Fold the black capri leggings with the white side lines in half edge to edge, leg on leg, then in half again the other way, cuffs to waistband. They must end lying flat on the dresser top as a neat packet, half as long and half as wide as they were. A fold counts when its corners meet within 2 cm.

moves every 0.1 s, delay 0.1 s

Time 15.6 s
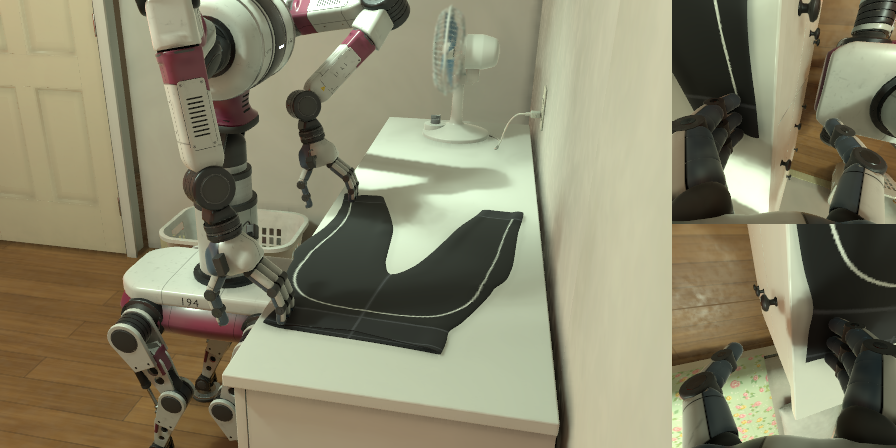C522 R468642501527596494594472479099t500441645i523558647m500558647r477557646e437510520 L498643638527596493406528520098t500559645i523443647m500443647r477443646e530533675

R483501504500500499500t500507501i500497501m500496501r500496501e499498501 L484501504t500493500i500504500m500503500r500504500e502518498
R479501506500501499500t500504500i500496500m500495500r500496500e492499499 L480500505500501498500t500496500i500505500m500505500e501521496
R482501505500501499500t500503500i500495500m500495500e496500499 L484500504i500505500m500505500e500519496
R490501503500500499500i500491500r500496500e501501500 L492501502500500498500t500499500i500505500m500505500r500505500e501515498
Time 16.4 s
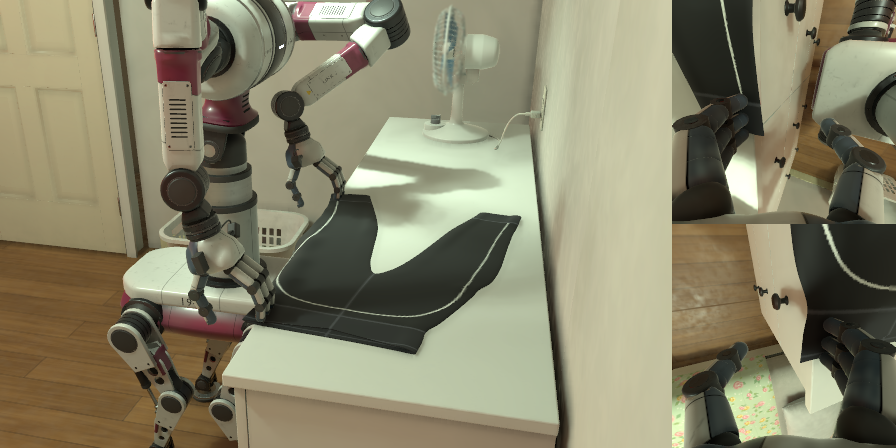C522 R460642502532595493592468479085t500449645i523552647m500551646r477551647e441509521 L491643640532594492408533520084t500553645i523452646m500451647r477450646e531544675

R503501499500500498500t500507500i500495500m500494500r500495500e508502500 L503501499499500497500t500496500i500505500m500505500r500506500e502511503
R503500499500500497500t500508500i500495500m500494500r500495500e507503500 L503500499499500497500t500492500i500505500m500505500r500506500e501508501
R503501499499500497500t500506500i500494500m500494500r500495500e507503500 L503500500499500497500t500498500i500505500m500505500r500505500
R503501499499500497500t500506500m500494500r500495500e507503500 L503500499499500497500t500492500i500505500m500505500r500505500
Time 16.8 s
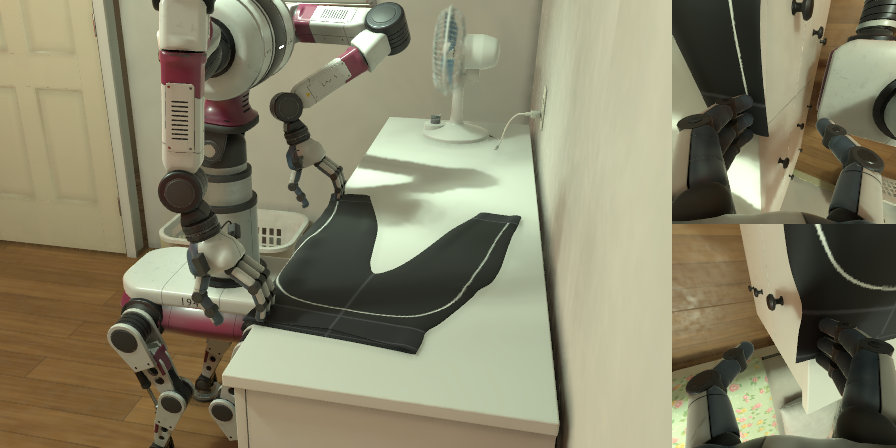C522 R462642502536593492591464479073t500455645i523547647m500546646r477546647e445510522 L492643640536593491409537520072t500547645i523457646m500457647r477456646e532548676

R503500499499500496500t500505499i500494500m500494500r500494500e506503499 L503500499499500496500t500497500i500505500m500505500r500505500e499507499
R503501499499500496500i500495500m500495500r500495500e505504499 L503501499499500496500t500496500i500505500m500505500r500505500e500512501
R503501499499500496500t500504500i500494500m500494500r500494500e505504499 L503501499499500496500t500495500i500505500m500505500r500505500e500512501
R503501500499500496500t500505500i500495500m500495500r500495500e505505499 L503501500499500496500i500505500m500505500r500505500e499511500
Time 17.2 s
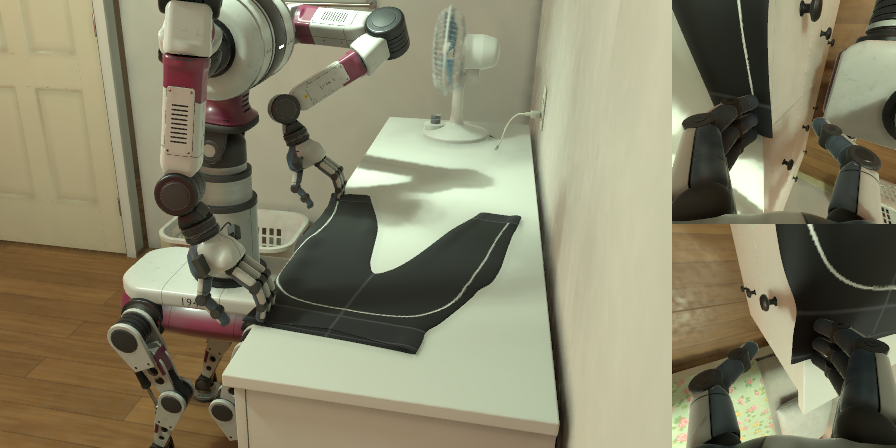C522 R463643502541591491589458480063t500461645i523541647m500541646r477540647e447511521 L494643639541591490412542520063t500542645i523463646m500462647r477461646e532550676

R503500499499500495500i500494500m500494500r500494500e504505498 L503500499499500495500t500494500i500505500m500505500r500505500e499512499
R503501499499500495500t500505500i500490500m500495500r500495500 L502500499499499494500t500495500i500505500m500505500r500505500
R503501499499500495500t500505500i500494500m500494500r500494500e501508497 L503500499498500494500t500494500i500505500m500505500r500505500
R502501499498500494500t500505500i500495500r500495500e503508497 L503501499498500494500t500495500i500505500m500505500r500505500e496507494
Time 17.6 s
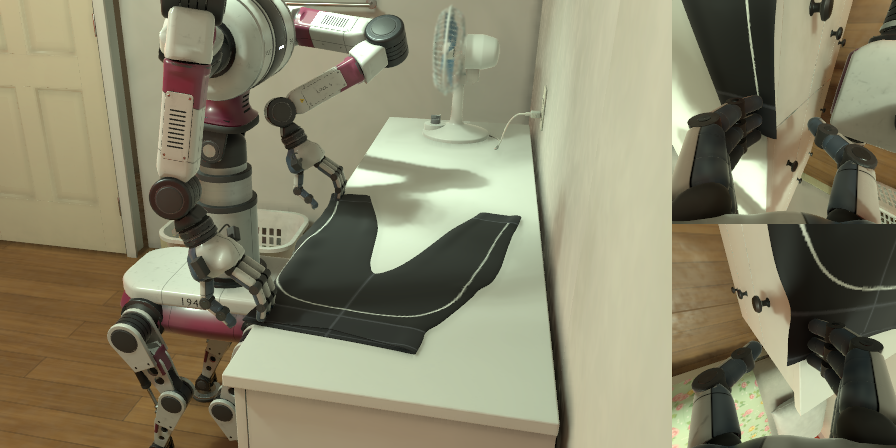C522 R465643501547588490585452481052t500465645i523534647m500535646r477534647e448513521 L495643639548587489415549518052t500537645i523468646m500467647r477466646e532555675

R502501500498500493500t500505500i500495500m500495500r500495500e503510496 L503501500499500493500t500494500i500505500m500505500r500505500e496512495
R503501500498500492500t500505500i500495500m500495500r500495500e509513497 L502501500499500492500t500495500i500505500m500505500r500505500
R503501499498500491500t500505500i500494500m500495500r500495500e517516498 L502501499498500491500t500494500i500505500m500505500r500505500
R503500499498500493500t500505500i500495500m500490500r500495500e515515499 L502500499498500493500t500495500i500505500m500505500r500505500
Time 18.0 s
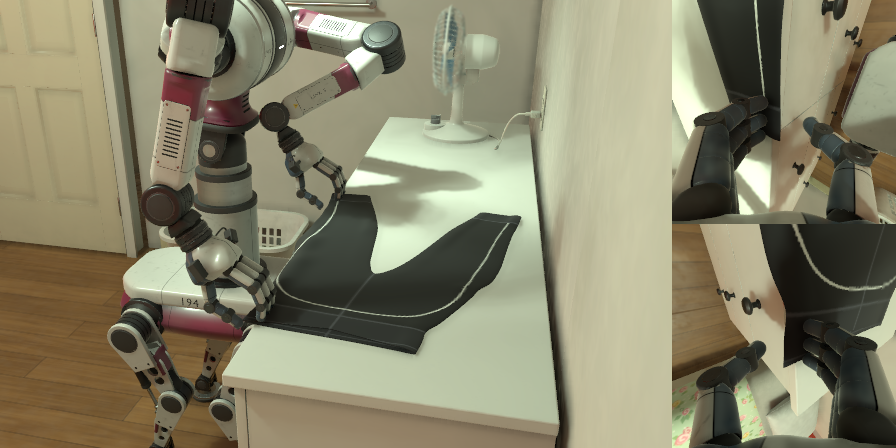C522 R466643501556582487580442482042t500470645i523530647m500530646r477529647e451517520 L496643639557581487421558518041t500531645i523474646m500473647r477471646e530558672

R503500499499500496500t500505500i500494500m500495500r500495500 L503499499499500496500t500494500i500505500m500505500r500505500
R503499500500500498500t500505500i500495500m500495500r500495500 L503499500t500495500i500505500m500505500r500505500
R502498500t500505500i500494500m500495500r500494500 L503498500500500499500t500494500i500505500m500505500r500505500
R502498499t500505500i500494500m500495500r500495500 L503498499t500495500i500505500m500505500r500505500
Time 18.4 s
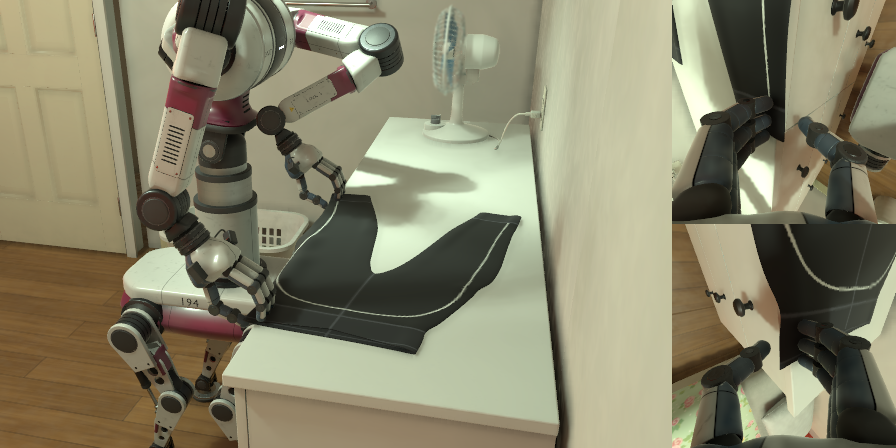C522 R467642501561578486576438482031t500476645i523524647m500524647r477523647e454521519 L498642638561578486424563517029t500525645i523479647m500478647r477477646e528559669

R503498499t500505500i500494500m500494500r500495500 L502498499t500494500i500505500m500505500r500505500
R503497499500500502500t500505500i500494500m500495500r500495500 L502497500501500502500t500495500i500505500m500505500r500505500
R503495500501500505500t500505500i500494500m500495500r500495500 L503495500501500505500t500495500i500505500m500505500r500505500
R503494500502500507500t500505500i500494500m500495500r500495500 L503494499501500507500t500495500i500505500m500505500r500505500
